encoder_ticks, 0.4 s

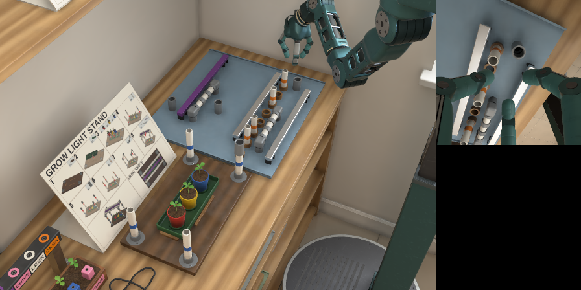R joints 47 27 89 25 -84 144, 445 -327 164, -1 1 -100, -99 12 1, 42, tips 0 -29 153, 25 15 152, -26 15 152. Torso joints 790. Base. Camera -64 1197 1327, 33 -62 -71, -88 -47 0
2585,2351,3056,2330,1094,3689,42,0,-29,153,25,15,152,-26,15,152,790,0,0,2048

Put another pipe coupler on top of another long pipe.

2616,2328,2916,2344,1246,3612,42,0,-29,153,25,15,152,-26,14,152,790,0,0,2048
